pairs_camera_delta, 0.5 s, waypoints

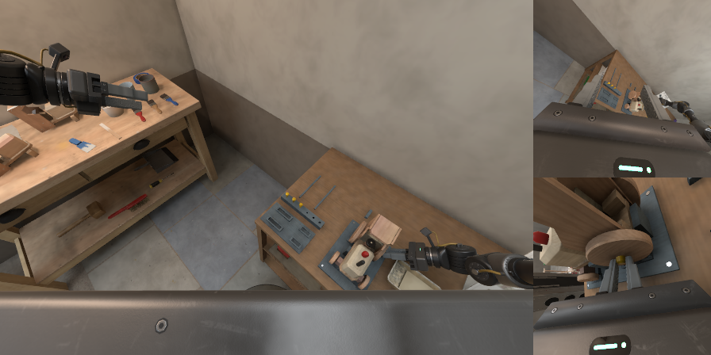R 457 290 745, -76 16 63, 59 -23 77, 14. L -317 -191 485, 75 -7 66, 66 0 -75, 70. Base. Head 0 55. Camera 1622, 0 -57 -82

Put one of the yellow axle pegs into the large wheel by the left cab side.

R: position x=+4 y=+3 z=-2 rotation rx=-0.5 ry=+0.0 rz=+0.0 grip=+12 | L: position x=+0 y=+0 z=+0
